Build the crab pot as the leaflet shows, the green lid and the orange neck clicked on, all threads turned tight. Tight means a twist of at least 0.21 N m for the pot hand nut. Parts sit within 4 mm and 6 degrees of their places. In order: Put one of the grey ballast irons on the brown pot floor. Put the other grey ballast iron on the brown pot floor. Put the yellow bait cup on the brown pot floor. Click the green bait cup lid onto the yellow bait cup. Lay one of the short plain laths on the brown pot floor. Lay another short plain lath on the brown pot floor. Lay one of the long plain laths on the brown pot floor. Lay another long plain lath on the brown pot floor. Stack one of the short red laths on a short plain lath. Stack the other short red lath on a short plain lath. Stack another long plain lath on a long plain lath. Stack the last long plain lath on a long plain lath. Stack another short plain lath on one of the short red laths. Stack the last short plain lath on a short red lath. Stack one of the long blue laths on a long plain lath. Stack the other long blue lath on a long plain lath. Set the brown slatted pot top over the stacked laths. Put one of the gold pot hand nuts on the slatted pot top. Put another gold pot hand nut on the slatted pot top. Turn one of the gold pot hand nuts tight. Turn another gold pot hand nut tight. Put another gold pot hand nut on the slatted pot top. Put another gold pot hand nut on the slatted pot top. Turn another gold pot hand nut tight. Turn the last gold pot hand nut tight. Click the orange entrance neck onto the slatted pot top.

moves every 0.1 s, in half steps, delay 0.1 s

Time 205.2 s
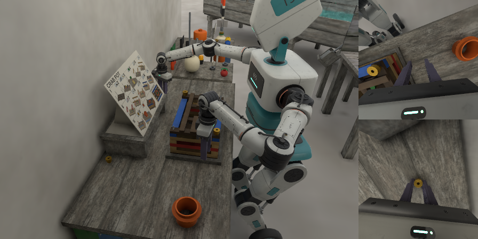C535 R473720632500600500424500565029e546636629 L528689455500600500463500407044e573632396

R506468492500498500500 L500472500
R522448477500488500500 L500446500
R538434460500474500500 L501426498
R552430444500460500500e540454538 L506418492e500464500
R559434432499448497500e538460533 L510426487
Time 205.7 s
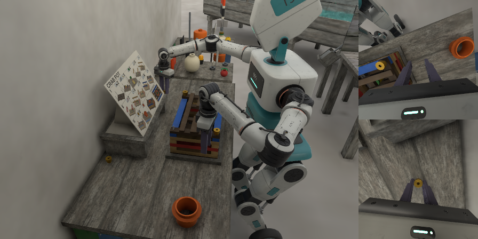C535 R478708625499600501416499554029e554627637 L528676455500600500463500407044e572626397

R565440424499442497500e534468526 L511460485
R568446423499438497500 L510496487
R570452422499436497500 L506508492
R569456420499436497500
R564466426499440497500
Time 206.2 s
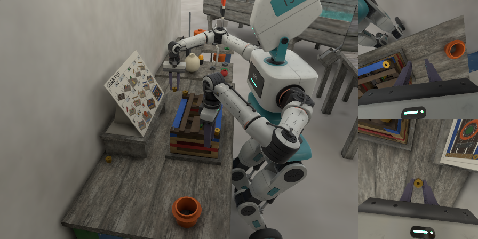C535 R498692602499600501400499494029e562620643 L530669451500600500463500407044e575625395

R556476435499450497500
R540490455499468497500
R523502473499482497500
R510504487 L500500500
hold
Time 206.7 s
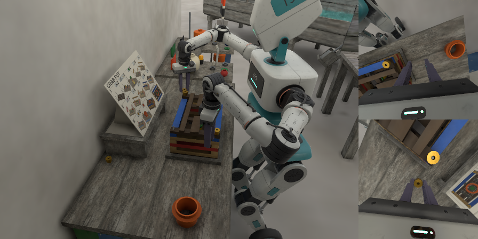C535 R508689592500600500406500467029e563620643 L530669451500600500463500407044e574625396

hold
R500500500
B500500499
B500500493
B500500482
B500500468
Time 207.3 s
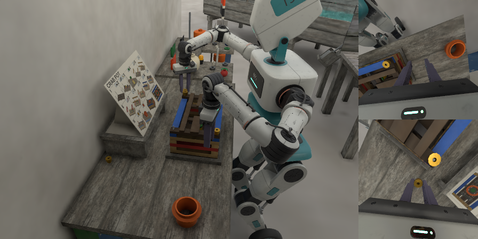C535 R509689593500600500405500469029e565620645 L529669453500600500461500408044e571625397

R501500503 B500500455
L499500502 B500500445
R501500503 B500500437
L499500502 B500500431
B500500427
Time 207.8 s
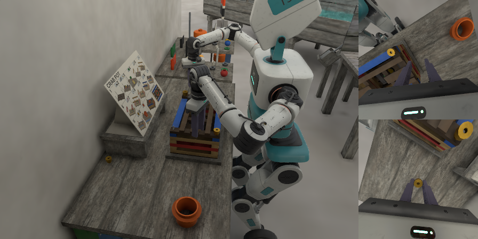C535 R526689615500600500401500488029e594620654 L517669473500600500444500417044e545625411

B500500426
B500500428
B500500432
B500500439
B500500447
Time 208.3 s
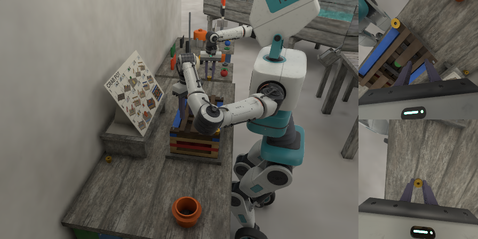C535 R555689638500600500401500516029e630620658 L508669504500600500423500436044e518625436

B500500458
L501500498 B500500470
B500500483
R498498499
R496498498 L499500497
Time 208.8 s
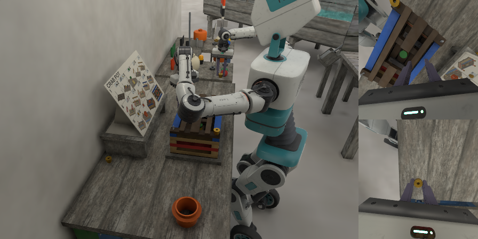C535 R569689646500600500404500528029e644620656 L506669519500600500416500446044e510625447

hold
hold
hold
R499486497 L499486497500500500503
R499470488500496500500 L494470489500496500500
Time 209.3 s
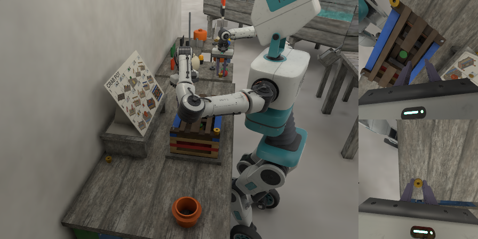C535 R569689646500600500404500527029e643619656 L506669518500600500416500445044e511625447

R495454463500484500500 L480464462496482498500
R492448435500472500500 L462466434494462495500e521480463
R488450411500460500500 L449476420493440492503e527480455
R487460398500452500500 L441486416492424490500e524488461
R486470390500446500500 L439494422492416488500e517498473
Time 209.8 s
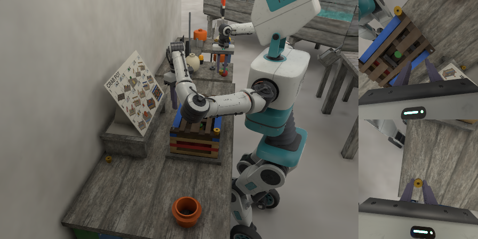C535 R566676627500600501400500498029e636613654 L495661501507600496447501415047e516621438

R485476388498446499500 L438500433493416486500e514496480
R485480388498446499500 L437506441495416487500e507498490
R485484388498444499500 L435510449497416488500e506504492
R484488385498444499500 L433514454499416487500e500502500
R484492385498444499500 L430516461504416486500
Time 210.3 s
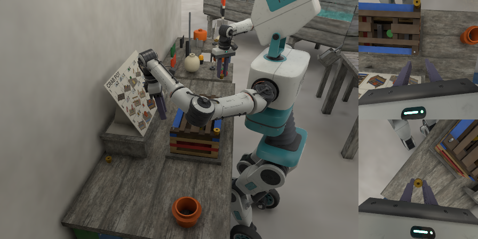C535 R562671598500600501413501452029e616606646 L480662486521598504518500402047e518621435

R486496386497444501500 L429518468506416487500
R485498388497446501500e423486443 L426522473507416490500
R485504397498450499500e428488441 L421524482508416493500
R488508411500458500500 L417526484511416494500
R492514439499472502500 L415530490513418495500
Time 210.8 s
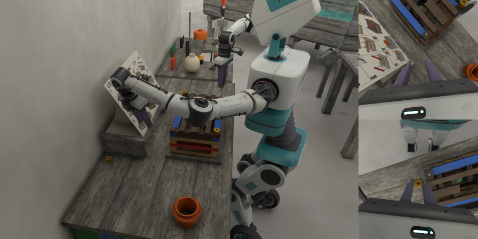C535 R558671566501600501450501413029e595602631 L457668477518593532588500453047e516623437

R495516467497486501500 L413532493514416498500
R499510487 L410534501513416499500
R502502496500498500500 L406538504514416502500
R500500500 L404544509514416504500
R499500502500500500500 L402550513515416507500
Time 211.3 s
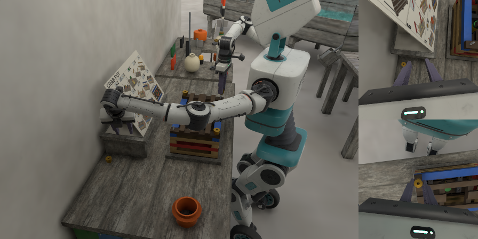C535 R558673561500600500457500410029e592604628 L432679476486587546595499531047e516629436

L403560520513420510500
L413572522510428511500e499518502
L443582520507452508500
L472584514505478504500
L492570507501492503500
